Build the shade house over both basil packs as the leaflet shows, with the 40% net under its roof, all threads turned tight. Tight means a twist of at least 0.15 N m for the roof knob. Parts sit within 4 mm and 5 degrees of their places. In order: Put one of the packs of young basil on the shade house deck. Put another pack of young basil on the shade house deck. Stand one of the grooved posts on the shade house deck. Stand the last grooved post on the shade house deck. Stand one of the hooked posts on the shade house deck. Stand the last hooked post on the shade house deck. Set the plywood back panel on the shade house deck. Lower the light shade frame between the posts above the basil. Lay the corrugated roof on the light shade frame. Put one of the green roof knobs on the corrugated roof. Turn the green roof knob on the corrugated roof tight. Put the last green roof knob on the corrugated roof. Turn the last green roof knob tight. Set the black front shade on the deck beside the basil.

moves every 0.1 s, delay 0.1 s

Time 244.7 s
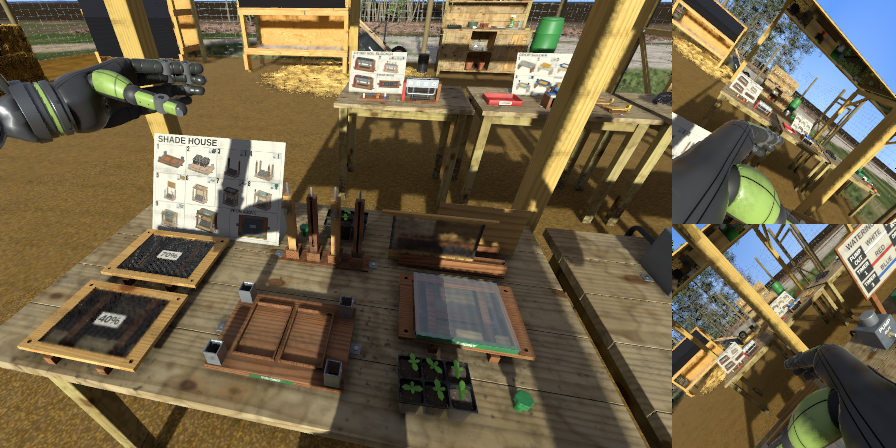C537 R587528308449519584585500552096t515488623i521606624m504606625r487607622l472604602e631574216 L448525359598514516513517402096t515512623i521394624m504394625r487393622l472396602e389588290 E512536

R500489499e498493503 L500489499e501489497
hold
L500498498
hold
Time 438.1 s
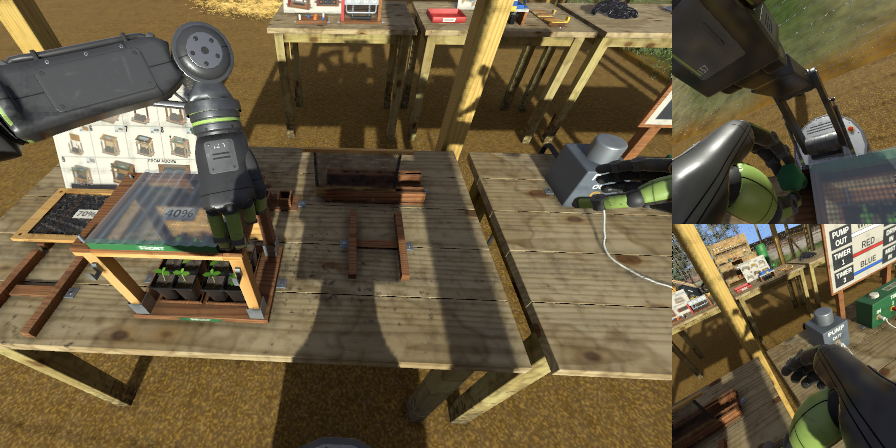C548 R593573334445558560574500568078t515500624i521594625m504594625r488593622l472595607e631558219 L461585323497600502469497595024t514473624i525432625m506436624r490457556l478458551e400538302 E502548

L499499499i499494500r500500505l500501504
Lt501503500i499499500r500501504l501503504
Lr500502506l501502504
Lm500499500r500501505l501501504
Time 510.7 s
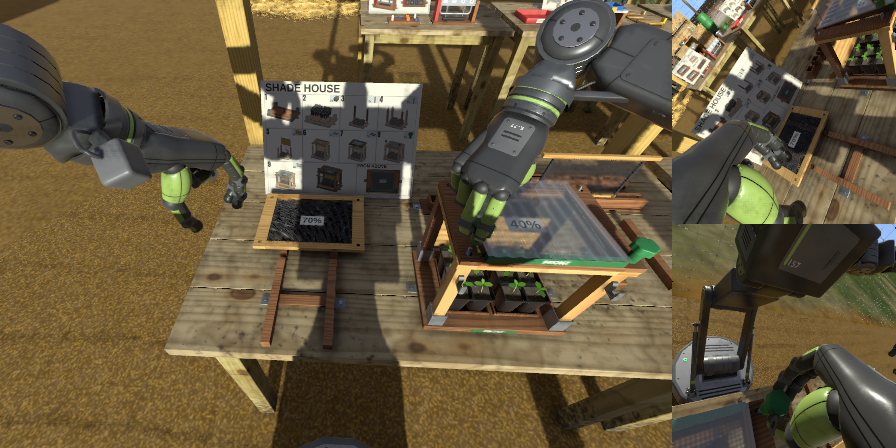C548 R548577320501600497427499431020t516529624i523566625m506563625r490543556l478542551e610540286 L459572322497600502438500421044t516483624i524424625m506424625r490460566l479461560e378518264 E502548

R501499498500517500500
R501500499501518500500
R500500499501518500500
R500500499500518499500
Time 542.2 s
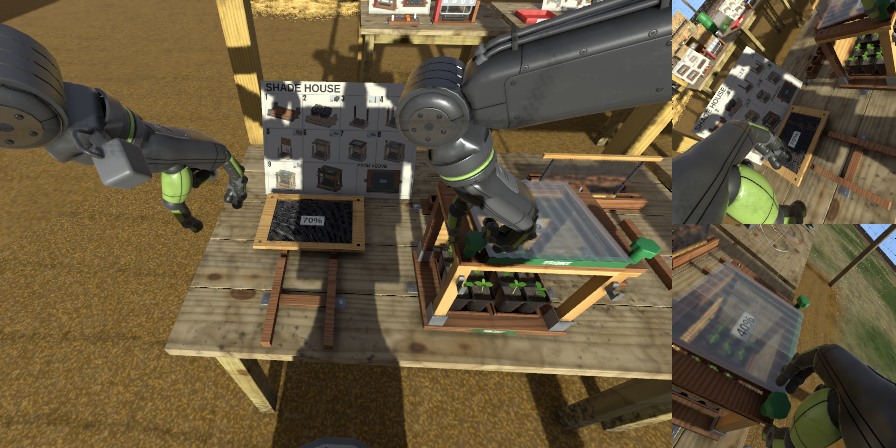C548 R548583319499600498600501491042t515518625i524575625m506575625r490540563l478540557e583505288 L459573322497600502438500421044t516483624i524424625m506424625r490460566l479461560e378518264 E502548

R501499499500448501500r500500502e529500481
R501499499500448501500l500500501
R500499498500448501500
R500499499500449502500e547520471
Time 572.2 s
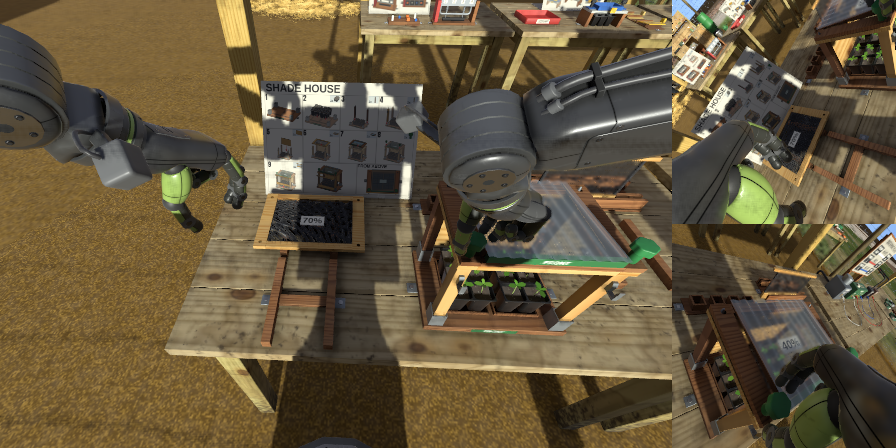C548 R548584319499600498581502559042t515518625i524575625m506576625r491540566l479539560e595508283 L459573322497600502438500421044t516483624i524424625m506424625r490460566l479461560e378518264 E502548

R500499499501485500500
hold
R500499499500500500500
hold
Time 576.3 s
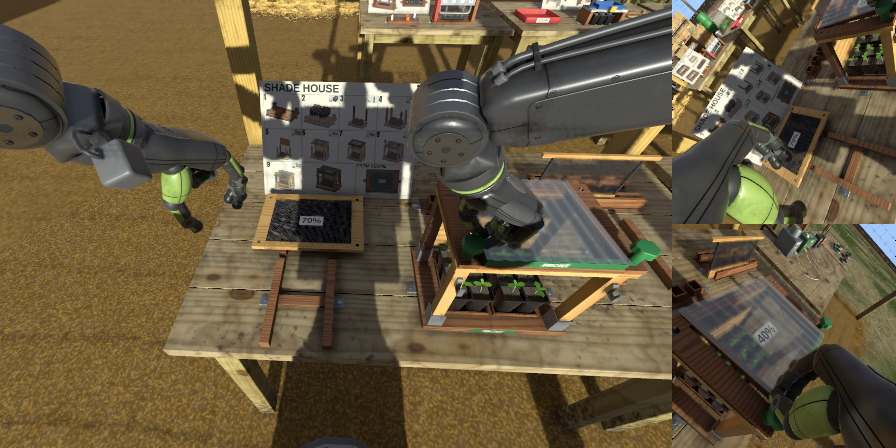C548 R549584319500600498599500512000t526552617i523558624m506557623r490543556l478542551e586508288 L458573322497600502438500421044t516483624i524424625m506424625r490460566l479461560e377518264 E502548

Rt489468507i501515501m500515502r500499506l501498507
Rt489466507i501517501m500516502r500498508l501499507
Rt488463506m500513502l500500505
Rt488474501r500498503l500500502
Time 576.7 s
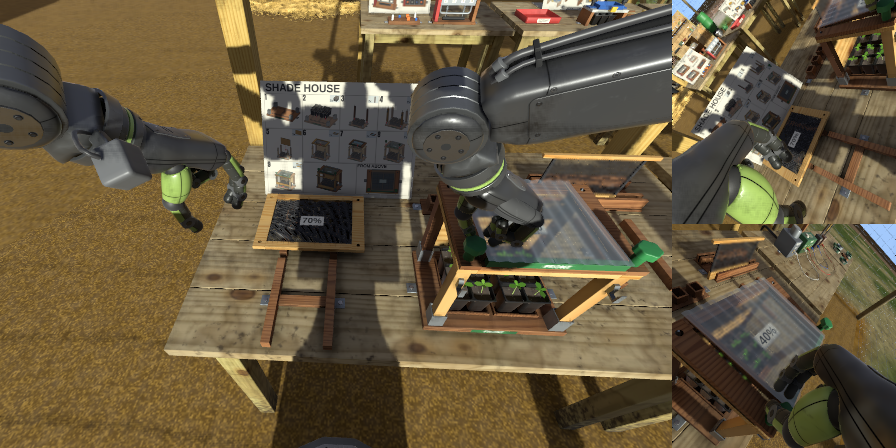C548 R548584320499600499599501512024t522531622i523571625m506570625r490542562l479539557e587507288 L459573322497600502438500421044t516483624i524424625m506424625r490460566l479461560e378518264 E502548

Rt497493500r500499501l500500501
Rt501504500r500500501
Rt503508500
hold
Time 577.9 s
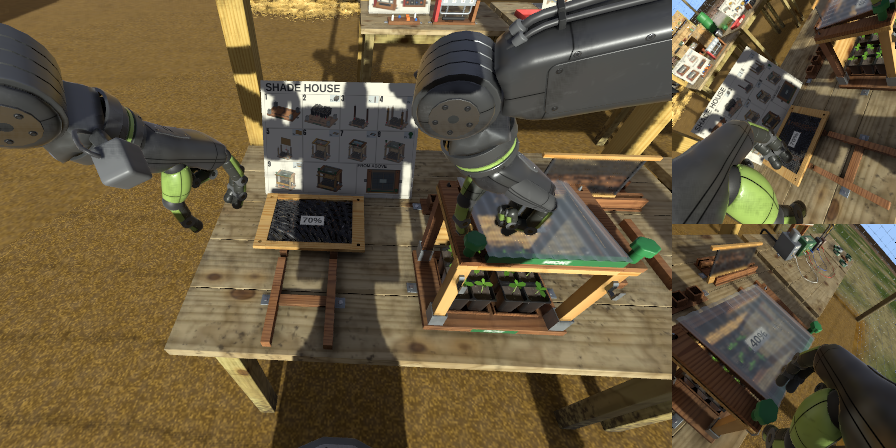C548 R548575319499600498599501513044t515517624i523576625m506577626r490540566l478539560e586502284 L459572322497600502438500421044t516483624i524424625m506424625r490460566l479461560e378518264 E502548

R501495499500471501500
R501498499500469501500
R501499499500469501500
R501499498500471501500
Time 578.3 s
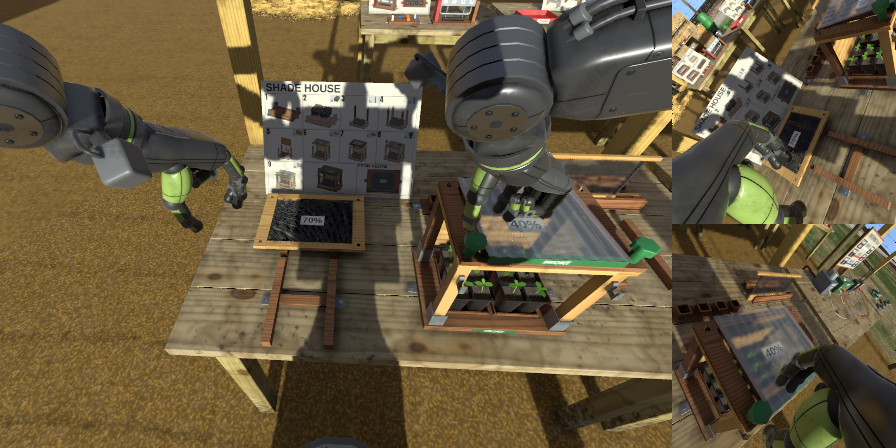C548 R548572319499600498587502550044t515517624i523576625m506577626r490540566l478539560e593502279 L459572322497600502438500421044t516483624i524424625m506424625r490460566l479461560e378518264 E502548

R500499498501481500500e518511494
R500499499501492500500
hold
hold
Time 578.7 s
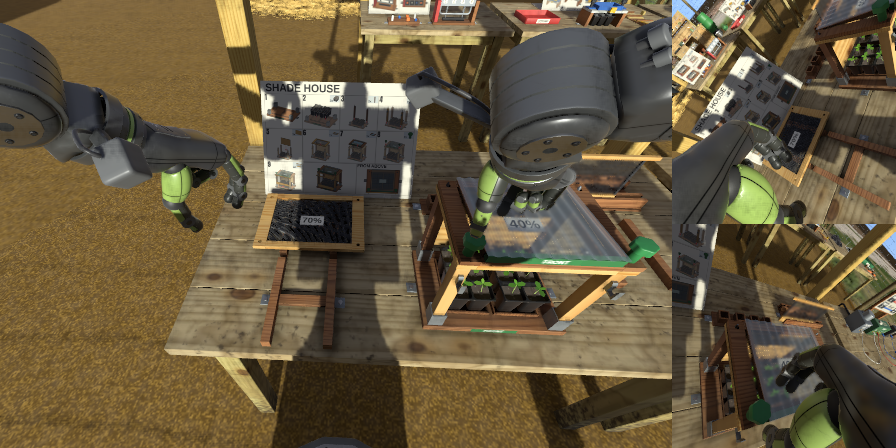C548 R548572319499600498568502573044t515517624i523576625m506577626r490540566l478539560e601506276 L459572322497600502438500421044t516483624i524424625m506424625r490460566l479461560e378518264 E502548

hold
hold
B501499500
B503494500
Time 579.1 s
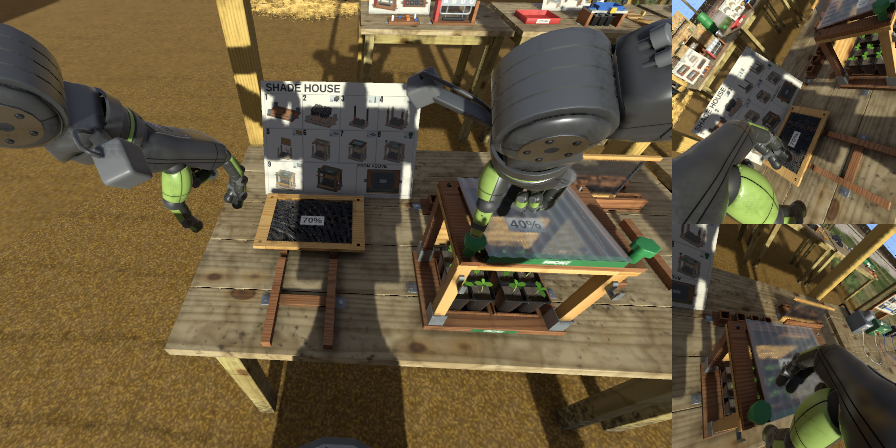C548 R548572319499600498569502573044t515517624i523576625m506577626r490540566l478539560e601506275 L459572322497600502438500421044t516483624i524424625m506424625r490460566l479461560e378518264 E502548

B508485500
B513476500
B518468500
B522461500
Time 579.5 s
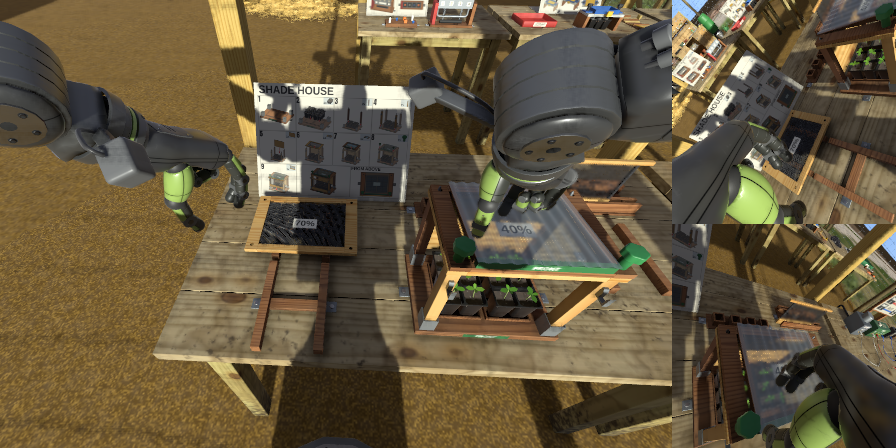C548 R549572320500600499569501573044t515517624i523576625m506577626r490540566l478539560e601506275 L460572322498600502438501421044t516483624i524424625m506424625r490460566l479461560e379518265 E502548

B525455500
B528450500
B531446500
B532442500
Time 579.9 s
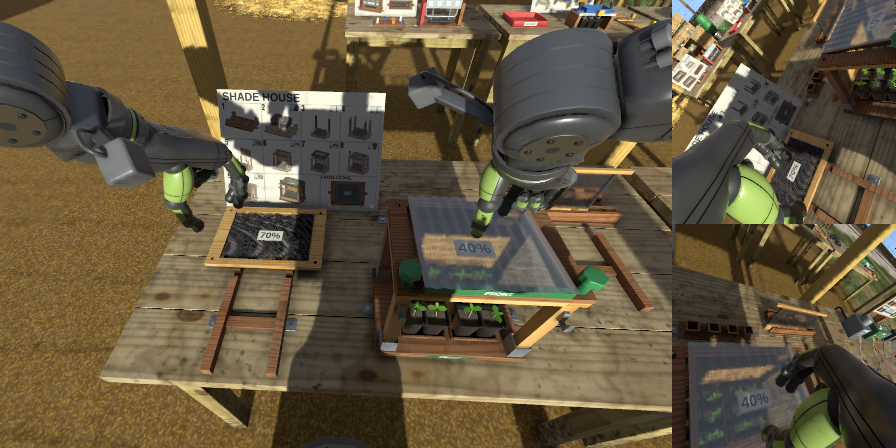C548 R549572320499600498569502573044t515517624i523576625m506577626r490540566l478539560e599506274 L459572322497600502438500422044t516483624i524424625m506424625r490460566l479461560e376518263 E502548

B533440499
B533440499
B533442500
B532443500
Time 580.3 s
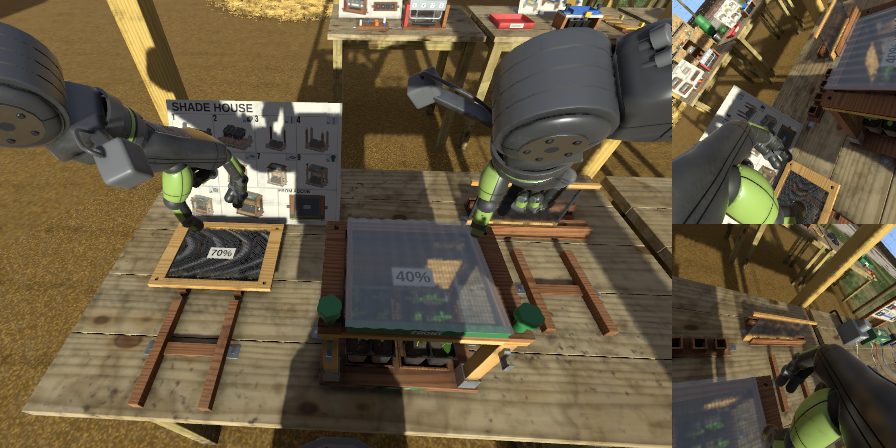C548 R548573319499600498569502573044t515517624i523576625m506577626r490540566l478539560e597506274 L459572322497600502438500421044t516483624i524424625m506424625r490460566l479461560e374518263 E502548

B530447500
B527452500
B524458500
B520464500
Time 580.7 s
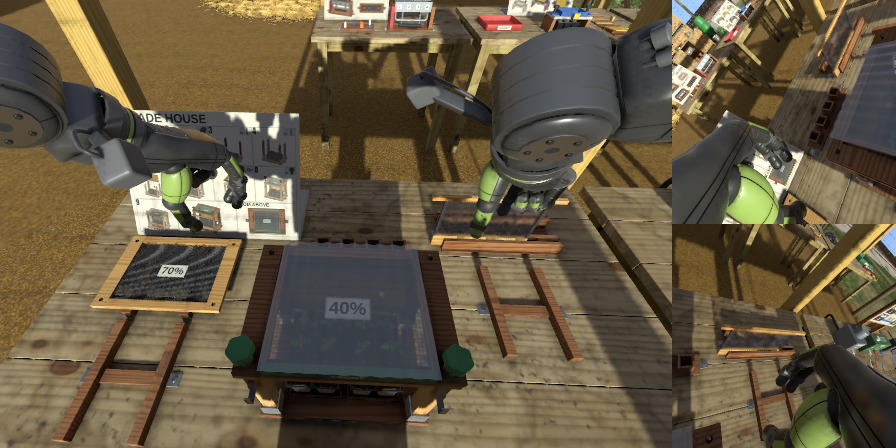C548 R548573319499600498569502573044t515517624i523576625m506577626r490540566l478539560e598506274 L458572322497600502438500421044t516483624i524424625m506424625r490460566l479461560e375518263 E502548

B516471500
B511480500
B506489500
hold
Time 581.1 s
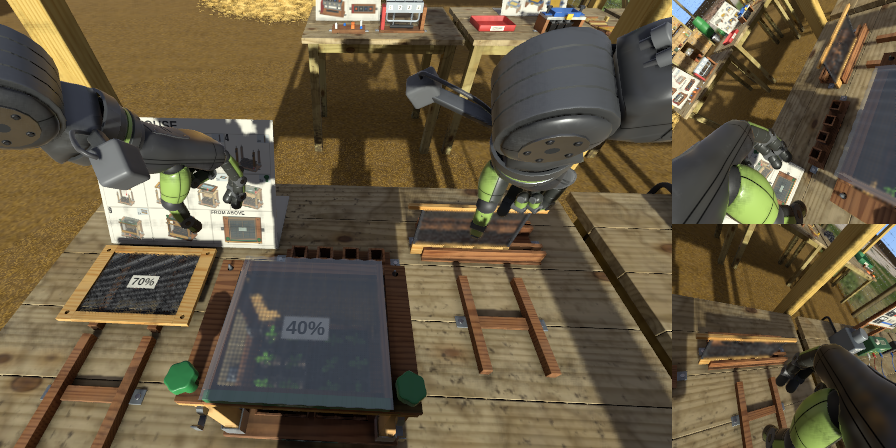C548 R548573319499600498569502573044t515517624i523576625m506577626r490540566l478539560e599506274 L458572321497600502438500421044t516483624i524424625m506424625r490460566l479461560e376518263 E502548

hold
hold
hold
hold
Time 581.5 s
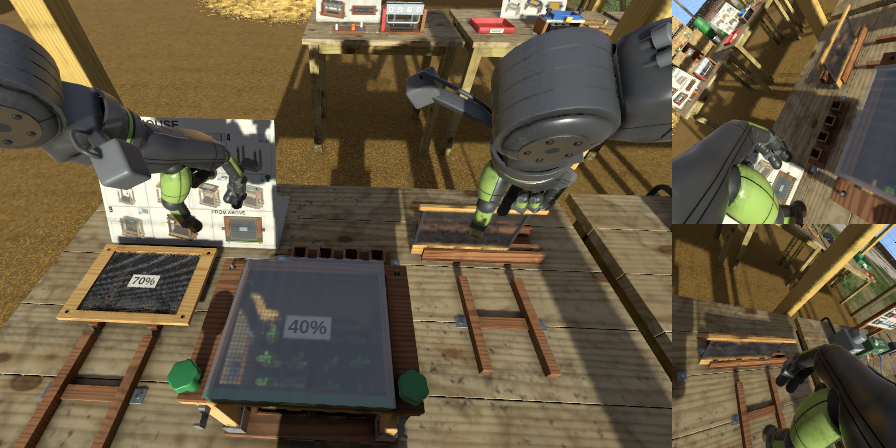C548 R548572319499600499569501573044t515517624i523576625m506577626r490540566l478539560e602506276 L459572322498600502438500421044t516483624i524424625m506424625r490460566l479461560e379518265 E502548

hold
hold
hold
hold
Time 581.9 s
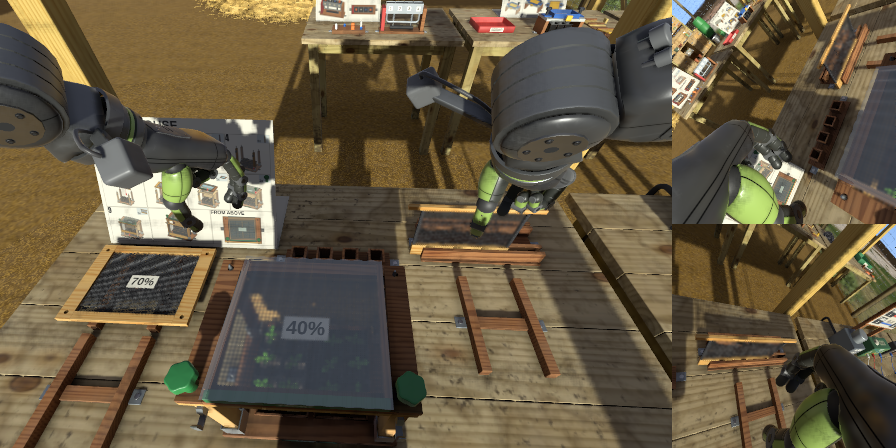C548 R548573319499600498569502573044t515517624i523576625m506577626r490540566l478539560e601506275 L459572322497600502438500421044t516483624i524424625m506424625r490460566l479461560e378518264 E502548

Li500499501
Lt499505502i499493502m500507497
Lt499515502i496483502m499524482
Lt500522500i495476499m499528466
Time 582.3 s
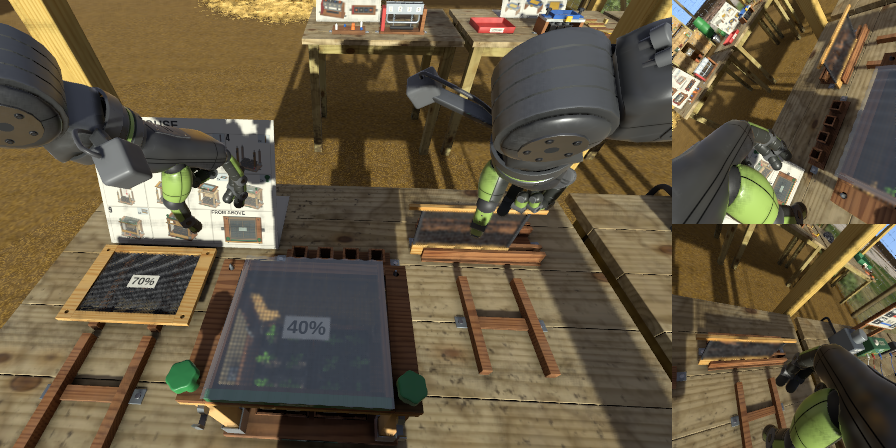C548 R548572319499600498569502573044t515517624i523576625m506577626r490540566l478539560e601506276 L459572322497600502438500421047t515487625i523419627m506429622r490460566l479461560e378518264 E502548

Lt500522497i494479496m501521457
Lt500515497i495489496m501509473
Lm501502486
Lm500500495
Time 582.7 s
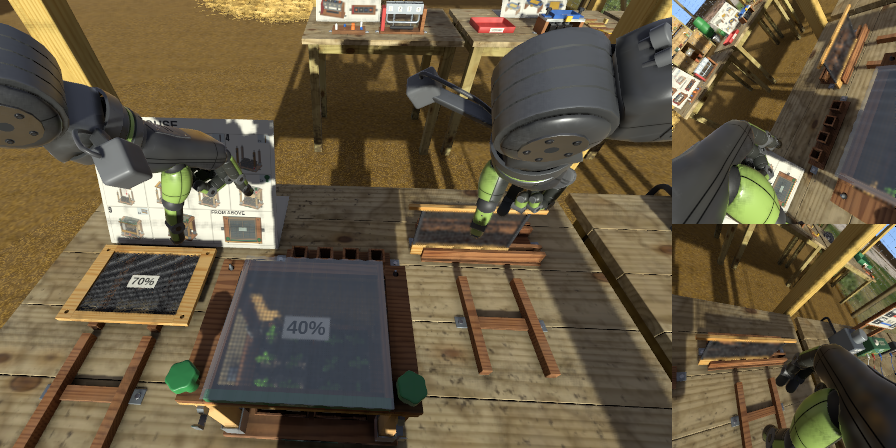C548 R548572319499600498569502573044t515517624i523576625m506577626r490540566l478539560e601506276 L459572322497600502438500421069t515511623i516398625m506456578r490460566l479461560e378518264 E502548

Lm500500497
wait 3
Rt500499500i500502500m500499499
Rt500494501i499508501m500492497
Rt500484501i496518501m499474480
Rt500477500i494521500m499472464
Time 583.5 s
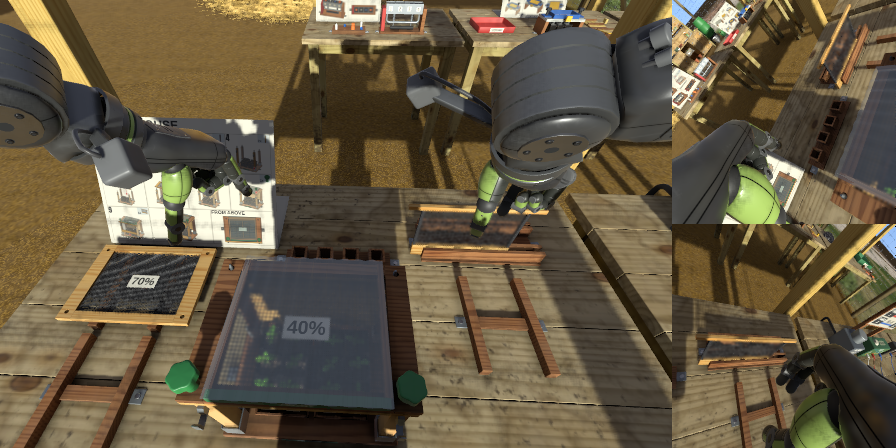C548 R548572319499600498569502573046t515516624i523579626m506574624r490540566l478539560e601506275 L459572322497600502438500421070t515513623i515399625m506456574r490460566l479461560e378518264 E502548

Rt500478498i494517498m500479461
Ri496512497m501492471
Rt501494498m501497489
Ri499503499m501500494
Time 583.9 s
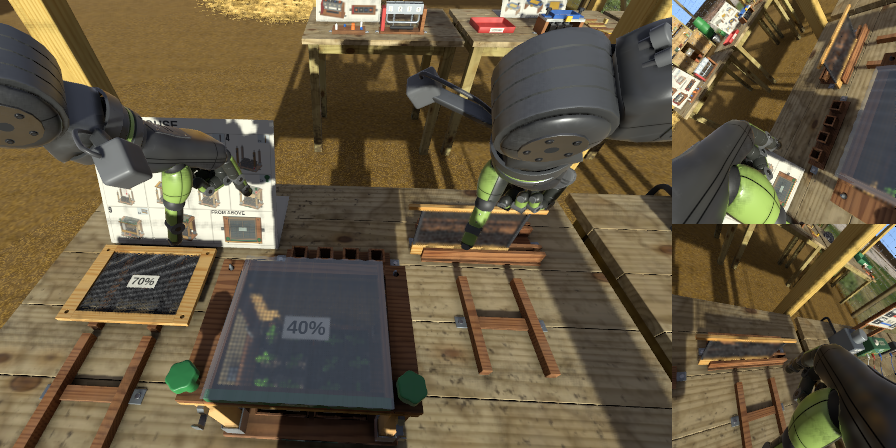C548 R548572319499600498569502573068t515490624i516603625m506544581r490540566l478539560e601506275 L459572322497600502438500421070t515513623i515399625m506456574r490460566l479461560e378518264 E502548

hold
hold
hold
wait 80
R505503502500503503500t500513502i500488502 L510504506497497498500t500493501i500506500e506500514
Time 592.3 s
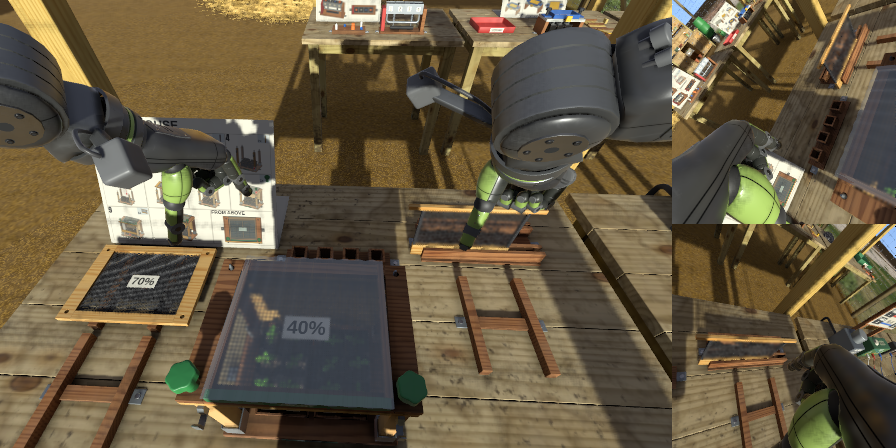C548 R548572319499600498569502573072t515488623i515606624m507544575r490540566l478539560e601506275 L459572322497600502438500421070t515513623i515399625m506456574r490460566l479461560e378518264 E502548

R510507506500505506500t500518502i500482502 L519509513494493496500t500488501i500511500e513502528
R516511510499508509500t500516501i500485501 L525512518492490494500t500485501i500511500e517502533
R520513511499510511500t500512500i500489500 L527513520490488493500t500487500i500510499
R520513511499510512500t500512500i500489500 L526513518489487492500t500487500i500512500
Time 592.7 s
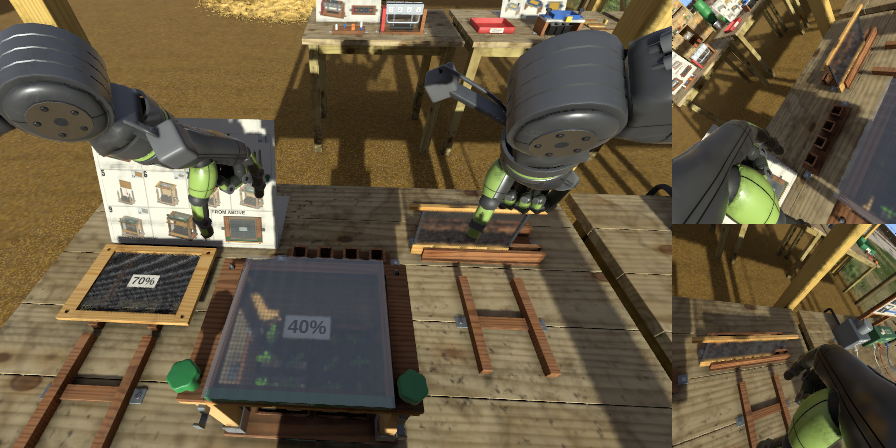C548 R552575322491600498573508567047t515504625i515589626m507544575r490540566l478539560e606510275 L465576327503600494445497416053t515501624i515409625m506456574r490460566l479461560e383518274 E502548

R520513511500510512500t500514500i500489500 L523512515490487492500t500487500i500513500
R519512511500510511500t500511500i500489500 L521511513490487493500t500488500i500513500
R519511510500510511500t500509500i500495500 L519511512490487493500t500490500i500510500
R519510510499510512500t500502500i500494500 L518511512489487493500t500491500i500505500
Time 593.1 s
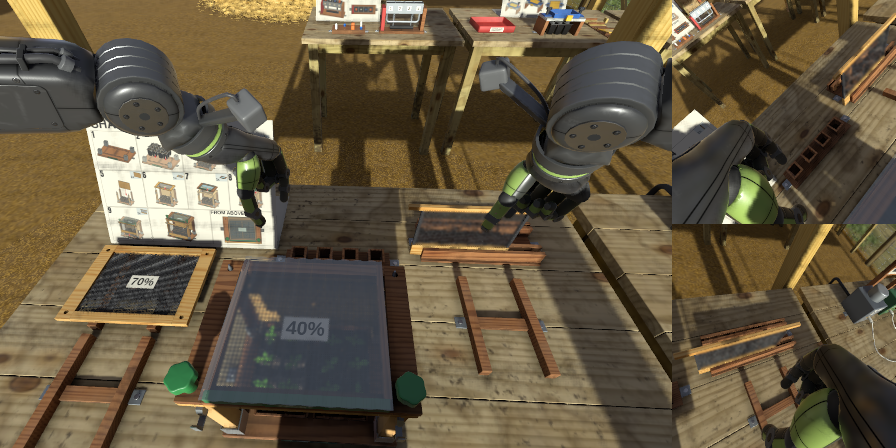C548 R559581328473596500580522555025t515519625i515576626m507544575r490540566l478539560e614519270 L476582333517596479461487409029t515485624i515425625m506456574r490460566l479461560e391518285 E502548

R519510510499510512500t500503500 L518511512489487493500t500501500i500502500
R518509509500510512500t500503499i500494499m500500499 L518511512489487493500t501493499i501511498m500500498r500500499l500499499
R518509508500510512500t501511497i501489497m500500497r500500498l501500498 L516511511489487493500t500499500i500503500m501500500r500500501l500499500e516505515
R518509507500510512500t500501500i499500500m499500500r500499500l501500500 L516511509489487493500t501488498i501510498m500500498r500500499l500499499
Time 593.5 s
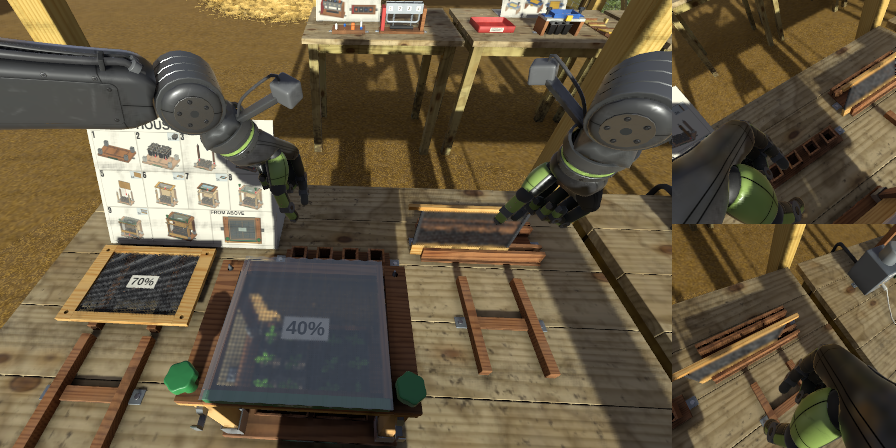C548 R567586333456590504582538543018t515524624i515569625m507544574r490540566l478539560e621527265 L485587339532589467478474406019t515479624i516432625m506457574r490460565l479461559e399520293 E502548

R518508506500509512500r500500501 L515511508489487493500t500500501i499495501m500500501r500500501l500500501
R518508506500509513500i499505501m500500502r500500501l500500501 L515511509489487493500
R518509506500509512500e508511487 L515510509489487494500
R518509505501510512500 L515511508489487494500
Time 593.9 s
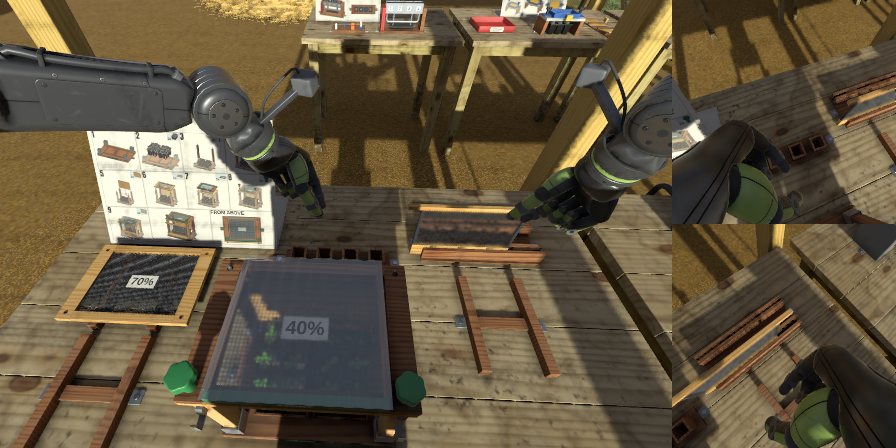C548 R575589336441580511578554531015t515525624i515569625m506544574r490540566l479539559e625534259 L493592343547579460492459409014t515474624i515433625m506457574r490460566l478461560e405523299 E502548

R518508505501510512500 L514511508489488493500
R518510504500509512500 L514511507488488493500
R517510504501509512500 L514510507488487493500
R517510504501510512500 L514510507488487494500
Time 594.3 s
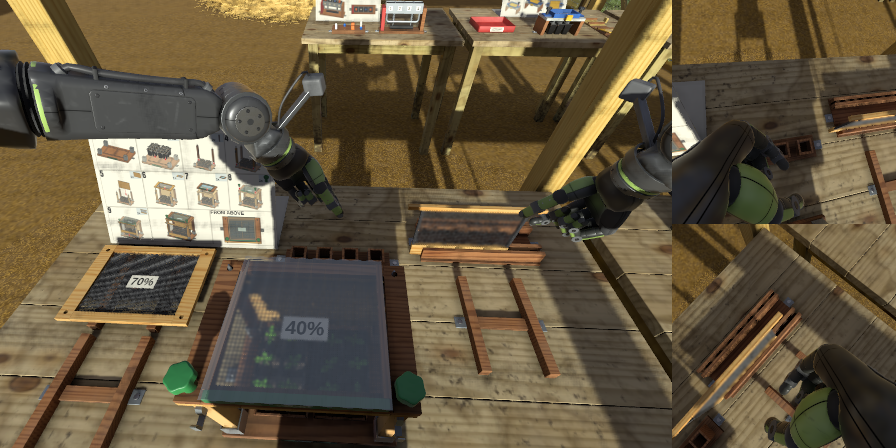C548 R583594339429568520571568521016t515525624i515569625m506544575r490540566l479539560e628540253 L500596347562566457504443418017t515476625i515431626m506457574r490460566l478461560e410529304 E502548

R518510504501510513500 L513510507488488494500
R518511504501509513500 L514510506488488493500
R518512504501509512500 L513510506488488493500
R518512504501510512500 L513510506488488493500e511513507
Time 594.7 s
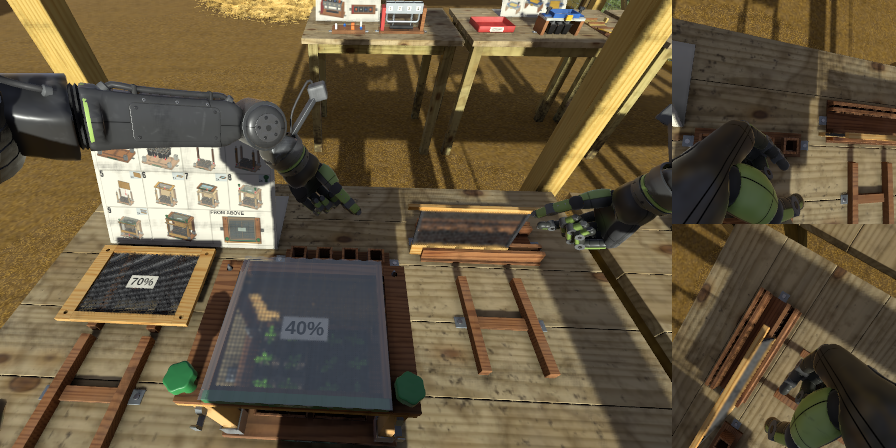C548 R591598342421553532559580512016t515525624i515569625m506544575r490540566l479539560e630545249 L507601350576551459512428432017t515476625i515431626m506457574r490460566l478461560e414535308 E502548

R518512505501510512500 L513510506488488493500
R517511505501509512500 L513510506489488493500
R516512505501509512500 L512510506488488493500
R516511505501510512500 L512508506488487493500
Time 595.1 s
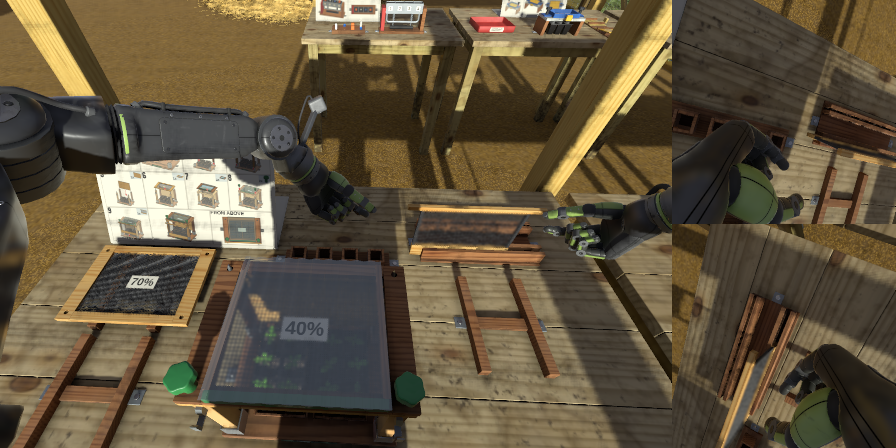C548 R599604345418537544544590506016t515525624i515569625m506544575r490540566l479539560e631548247 L514605353587536466515415449017t515476625i515431626m506457574r490460566l478461560e418542311 E502548

R515511505501510511500 L512508505488487493500
R513510504501510511500 L511508505488488493500
R511509504500510512500 L510508505488488493500
R509508503500510512500 L510506505489488493500
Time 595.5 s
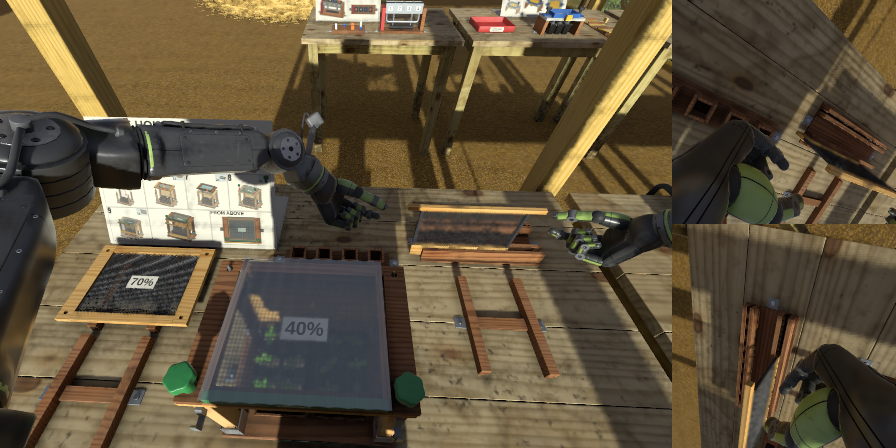C548 R606609348420522556528596502016t515525624i515569625m506544575r490540566l479539560e631551247 L520609357595521478513406469017t515476625i515431626m506457574r490460566l478461560e421549312 E502548

R507506502501510512500 L510506504489488492500e505521501
R506505501501510512500e500508500 L509506504488488492500e504522500
R504504501500509511500e500510500 L507505503488488493500e502520499
R503504500500507509500 L506504502490490494500e502518499
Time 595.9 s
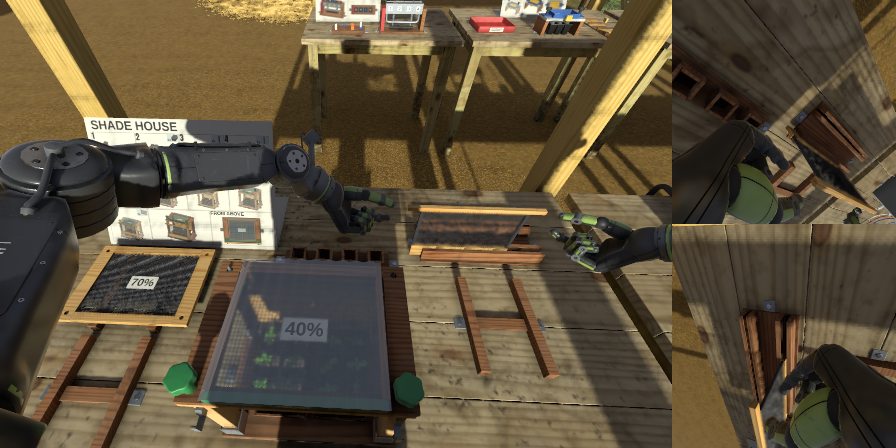C548 R610612350427507568510600500016t515525624i515569625m506544575r490540566l479539560e630554247 L524612360599507493506401488017t515476625i515431626m506457574r490460566l478461560e423557313 E502548

R502501500500506507500 L504502501493493495500e502512499
R500500500500503504500 L501500500497496497500e502506500
R499499499
L499499499500500500500
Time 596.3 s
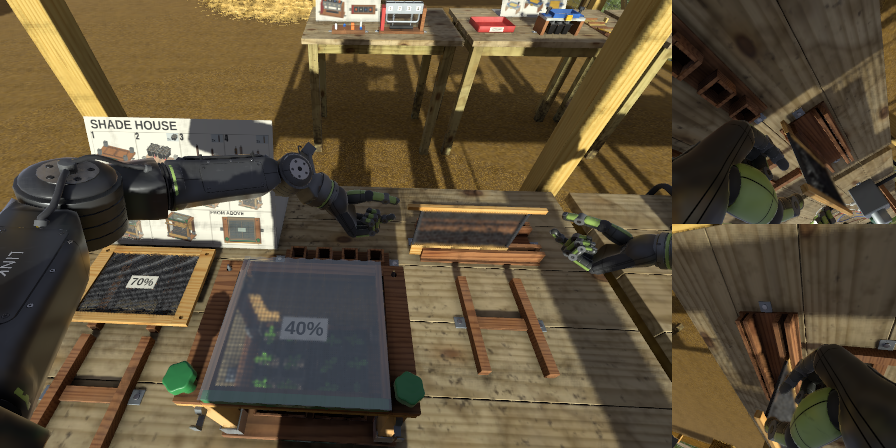C548 R612613351432500574499600499016t515525624i515569625m506544575r490540566l479539560e630555247 L527613362600500504500400500017t515476625i515431626m506457574r490460566l478461560e423562312 E502548

hold
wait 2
R498498499
R497498499 L500498499
hold
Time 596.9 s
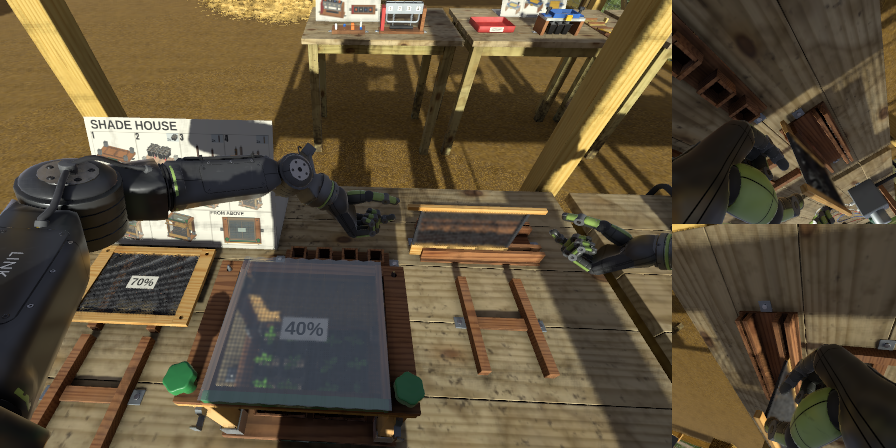C548 R611613351432500573499600499016t515525624i515569625m506544575r490540566l479539560e630555247 L527613362600500504500400500017t515476625i515431626m506457574r490460566l478461560e423562312 E502548

hold
R499498499
hold
R497497501 L501498499
R494494507500501500500 L507497499499499499500
R491493511e498502510 L512497500
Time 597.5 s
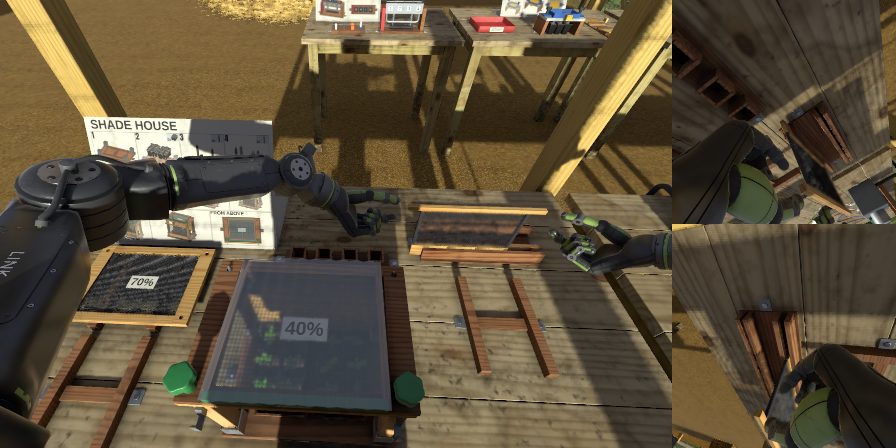C548 R611613351432500573499600499016t515525624i515569625m506544575r490540566l479539560e630555247 L527613362600500504500400500017t515476625i515431626m506457574r490460566l478461560e424562313 E502548

R489495512e497504509 L513498500
R489498510 L511498500
R490498509 L510498499
R491498507 L508499499
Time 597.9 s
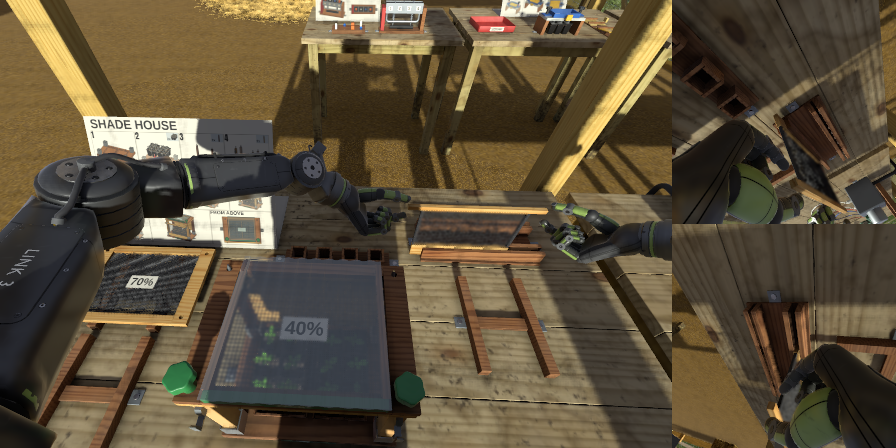C548 R607611356433500574499600499016t515525624i515569625m506544575r490540566l479539560e630556250 L533612362600499504499400501017t515476625i515431626m506457574r490460566l478461560e428562313 E502548

hold
hold
hold
R499499498499500499500t500505500i500496500 L498498499500500499500t500493500i500505500
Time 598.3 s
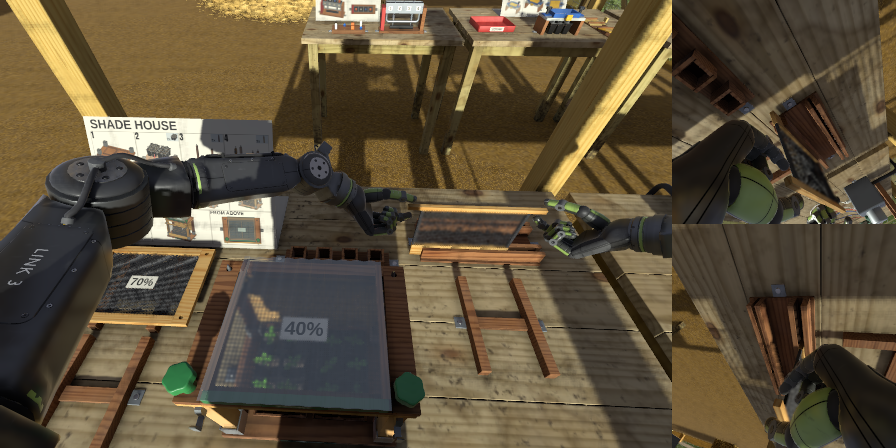C548 R605611359433500574499600499016t515525624i515569625m506544575r490540566l479539560e629556252 L535612362600499504499400501017t515476625i515431626m506457574r490460566l478461560e430562314 E502548

R499499499499501499500
R499499499t500505500i500496500 Lt500493500i500506500
Rt499504500i500496500 L498499499t500494500i501506500
Rt499504500i500496500 Lt500494500i501506500
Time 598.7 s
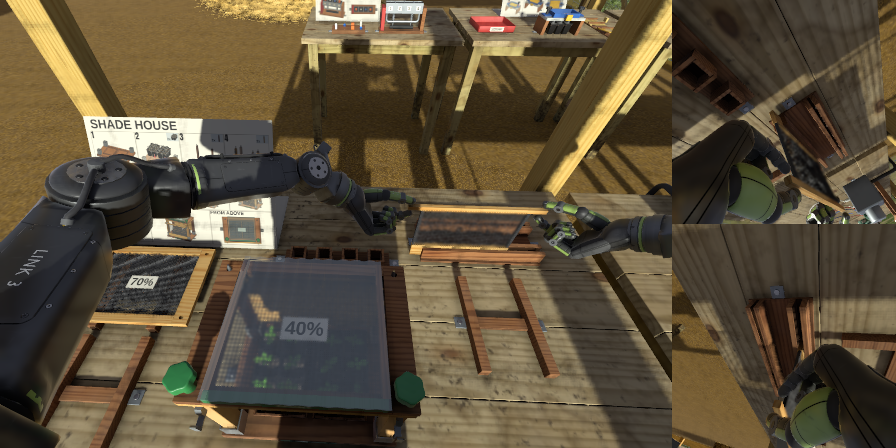C548 R605611358433501575499600498009t515530624i515565625m506544575r490540566l479539560e629556252 L535612362600499504499400501007t515468625i515436626m506457574r490460566l478461560e430563314 E502548

Rt500504500i501496500 Lt500494500i501506500
Rt500505500i500495500 Lt499494500i500506500
Rt500501500i500496500 Lt500499499
Rt500499500i500495500 Lt501493497i501506497r500500499l501500499
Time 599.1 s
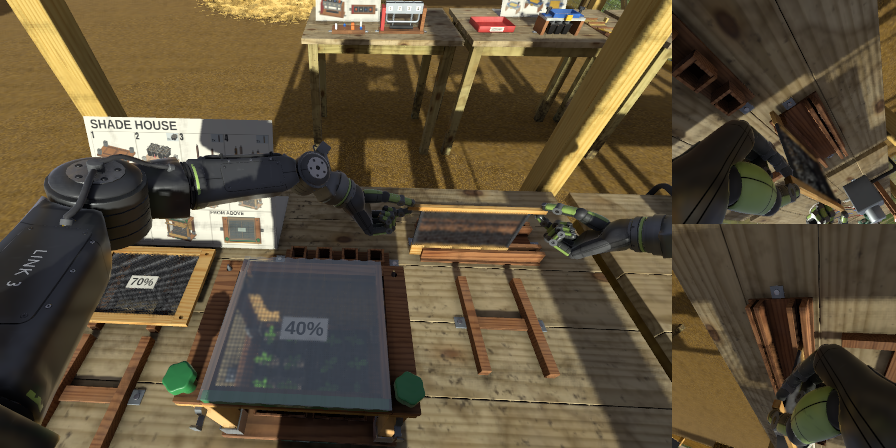C548 R605611359433501575499600498002t515534625i516559625m506544575r490540566l479539560e629556252 L535612362600499505499400501000t515464626i516442626m506457574r490460566l478461560e430563314 E502548

Ri501495500 Lt501487495i502511495m500500497r500500497l501500497
Ri500495500 Lt502483494i503514494
Rt500502500 Lm500500497r500500497l501500497
Rt501508498i501495498m500500499r500500499l500500499 Lt501484495m500500497r500500497l501500497
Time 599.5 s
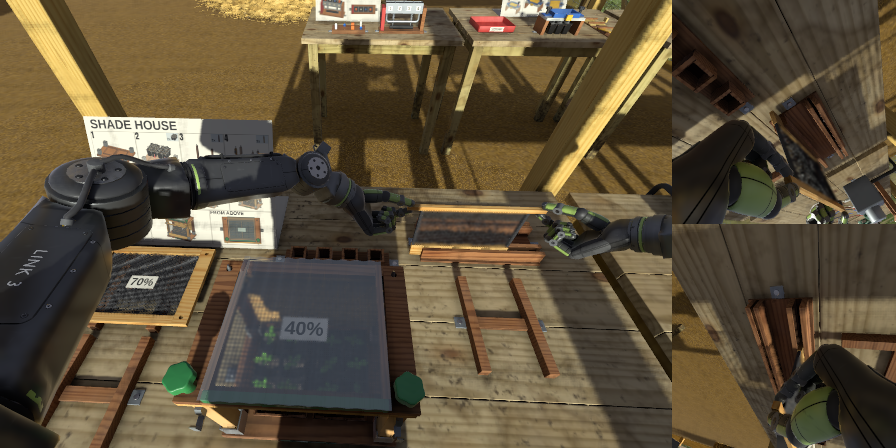C548 R605611358433501575499600498002t515532625i516555626m506544575r490540566l479539560e629556252 L535612362600499504499400501000t516463624i517443625m506456571r490460563l479461557e430563314 E502548

Rt501514496i502490496m500500497r500500497l500500497 L499499499m500500497
R498497499t502517494i503487494 L499498499t501485495i501514495m500500497r500500497l500500498
R499490499t501515495m500500497r500500497l501500497 L499491499
R499483499t501515495i502485494m500500497r500500497 L499483499m500500497r500499497l500499498
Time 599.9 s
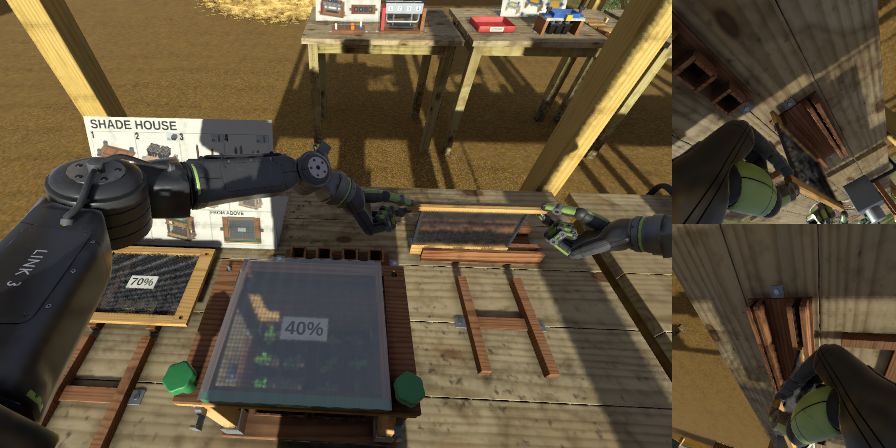C548 R605611358433501575499600498000t515535624i517555626m506544572r490540563l479539557e629556252 L535611362600499504499400501000t515462625i516443625m506456568r490460560l479461554e430563314 E502548

R499478499m500500497r500500497l501501498 L499479499
R499478499m500500497r500500497l500500498 L499479498m500500497r500499498l500499498
R499479499 L499479498
R499481499m500500497r500501497l500500498 L499481499
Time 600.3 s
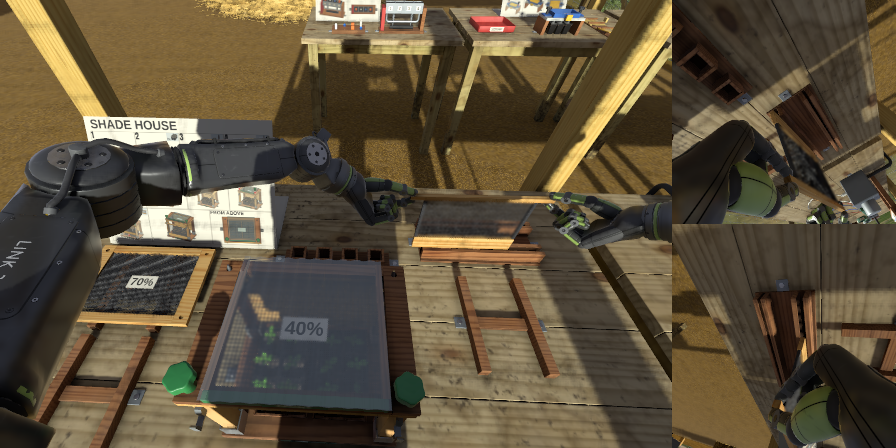C548 R605602358433501575499600498000t515535624i516555625m506544568r490540560l479540554e630554250 L535603362600499504499400501000t515462625i516443626m507456565r490459557l479459552e428558314 E502548

R499488499 L499488499m500499498r500499499l500499499
Rm500500497l500501498
Rm500500497r499501499
Lr499499499
